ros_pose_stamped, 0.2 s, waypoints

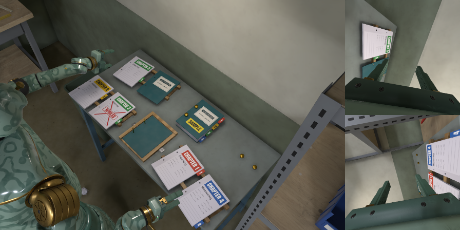R 374 -396 234, 96 -21 -16, -16 2 -99, 68. L 658 399 242, 90 11 -42, 41 5 91, 74. Base. Camera 62 -676 1353, 42 42 -81, 71 -70 1
right_pose: {position: {x: 0.3744, y: -0.3960, z: 0.2339}, orientation: {x: -0.481, y: 0.591, z: -0.507, w: 0.403}}
right_gripper: {position: 0.0682}
left_pose: {position: {x: 0.6578, y: 0.3995, z: 0.2424}, orientation: {x: 0.558, y: 0.630, z: 0.403, w: 0.360}}
left_gripper: {position: 0.0740}
base: {forward: 0.0000, left: 0.0000, turn_left: 0.000}

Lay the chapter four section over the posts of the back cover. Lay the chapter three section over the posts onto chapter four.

right_pose: {position: {x: 0.3744, y: -0.3954, z: 0.2125}, orientation: {x: -0.481, y: 0.591, z: -0.507, w: 0.403}}
left_pose: {position: {x: 0.6581, y: 0.3994, z: 0.2210}, orientation: {x: 0.558, y: 0.630, z: 0.403, w: 0.361}}
base: {forward: 0.0000, left: -0.0001, turn_left: 0.000}
